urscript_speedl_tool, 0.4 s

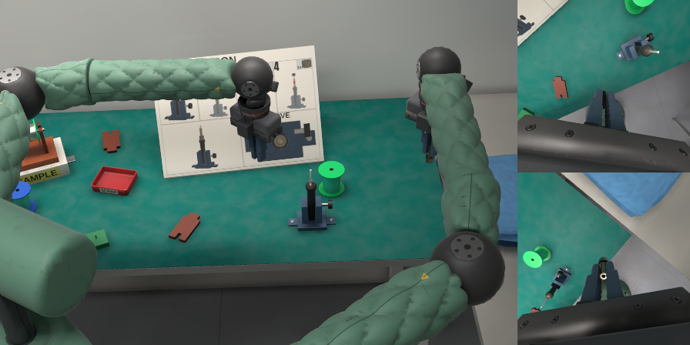R 304 1171 1391, 0 100 0, 76 0 -65, 9. L -71 1198 1431, 1 100 1, 76 0 -65, 6. Base. Camera 2228, -4 66 75, 100 6 0

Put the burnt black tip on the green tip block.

speedl(in_tool([0.000, -0.001, 0.000, 0.00, 0.00, 0.00]), a=5) # right
rq_move(255) # right
speedl(in_tool([-0.199, -0.210, 0.018, 0.00, 0.00, -0.37]), a=5) # left
rq_move(254) # left
set_base([0.000, 0.000, -0.002])
